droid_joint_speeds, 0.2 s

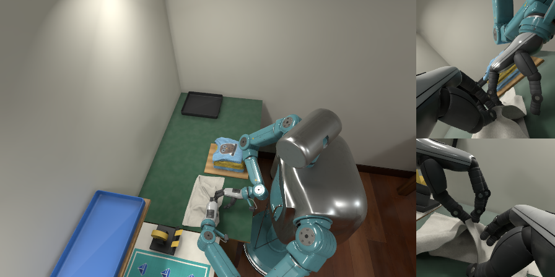R joints 47 19 -103 117 -33 -102 125, 394 -10 35, 54 30 -79, 82 -38 42, 44, tips 15 17 125, 21 76 125, 4 76 125. L joints 51 40 -66 97 119 -41 -74, 426 22 75, 0 -54 -84, 0 84 -54, 0, tips 16 -43 122, 21 -57 125, 4 -56 123. Torso joints 282. Base. Camera 356 466 1195, 10 -61 -78, -99 -9 -5

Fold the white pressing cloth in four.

[0.02, 0.01, 0.04, -0.03, 0.03, 0.06, 0.00, 0.54, 0.000, 0.000, 0.000, 0.000, 0.000, 0.000, 0.000, 0.000, 0.000, 0.00, 0.00, 0.00, 0.00, 0.00, 0.00, 0.00, 1.00, 0.000, 0.000, 0.000, 0.000, 0.000, 0.000, 0.000, 0.000, 0.000, 0.000, 0.000, 0.000, 0.00]
